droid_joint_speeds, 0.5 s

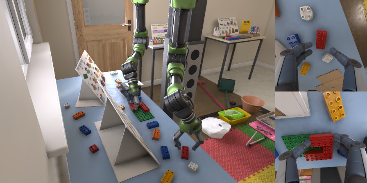R joints -51 -20 104 29 -55 130, 232 34 40, 1 -2 -100, 1 -100 2, 57, tips 0 -36 145, 12 39 147, -12 39 146. L joints 56 -19 107 -40 -85 -91, 167 472 62, 0 0 -100, -78 62 0, 46, tips 0 32 146, 12 -31 147, -12 -31 147. Torso joints 705. Base. Camera 624 928 660, -38 -80 -47, -91 42 1

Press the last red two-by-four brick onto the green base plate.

[-0.01, 0.02, -0.08, 0.01, 0.04, -0.01, 0.66, 0.000, 0.000, 0.000, 0.000, 0.000, 0.000, 0.000, 0.000, 0.000, 0.00, 0.04, -0.25, -0.02, 0.17, 0.13, 0.72, 0.000, -0.010, -0.001, 0.000, 0.012, -0.002, 0.000, 0.009, -0.001, 0.000, 0.000, 0.000, 0.000]
